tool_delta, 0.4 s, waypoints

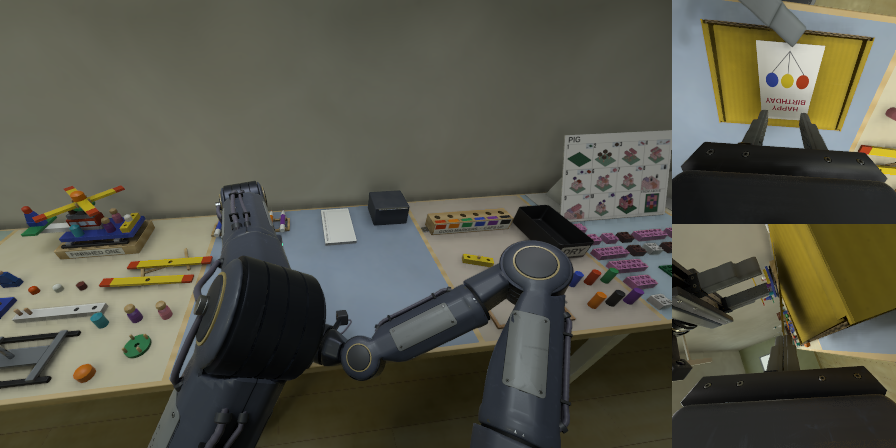R -154 514 328, -91 14 40, 3 96 -27, 0. L -170 508 431, 0 100 0, -99 0 -13, 45. Base. Camera 614, 0 62 79, 100 0 0

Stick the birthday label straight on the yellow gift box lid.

R500510500500500500501 L500500531 B500500500
